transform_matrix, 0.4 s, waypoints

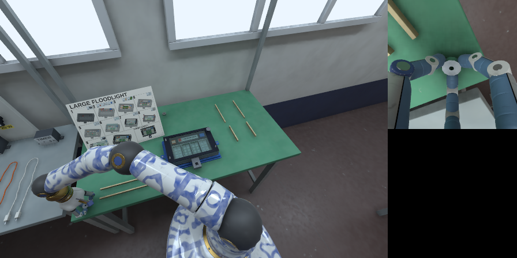R 354 535 815, 1 0 -100, -49 87 0, 21, tips 0 -19 146, 15 9 146, -16 9 146. Base. Camera 14 129 1605, 61 -19 -77, -29 -96 0
matrix: -0.872 -0.489 0.007 0.354 -0.489 0.872 0.000 0.535 -0.007 -0.004 -1.000 0.815; gripper: 0.021; thumb: 0.000 -0.019 0.146; index: 0.015 0.009 0.146; middle: -0.016 0.009 0.146
base: 0.000 0.000 0.000

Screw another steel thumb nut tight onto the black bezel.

matrix: -0.861 -0.508 0.008 0.356 -0.508 0.861 0.000 0.529 -0.007 -0.004 -1.000 0.834; gripper: 0.006; thumb: 0.000 -0.013 0.143; index: 0.007 0.004 0.142; middle: -0.008 0.005 0.142
